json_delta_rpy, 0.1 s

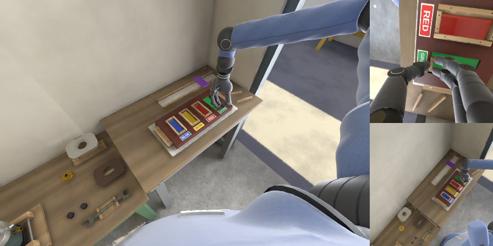R 695 -357 66, -11 -3 -99, 85 52 -11, 5, tips 0 -14 176, 15 15 178, -15 12 178. Base. Head -13 53. Camera 129 -24 734, 58 -13 -80, -23 -97 0

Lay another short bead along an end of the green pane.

{"arm": {"grip": 0.02, "thumb": {"thumb_x": 0.0, "thumb_y": -3.0, "thumb_z": 0.5}, "index": {"index_x": 0.0, "index_y": 3.0, "index_z": 0.5}, "middle": {"middle_x": 0.0, "middle_y": 3.0, "middle_z": 0.5}}}
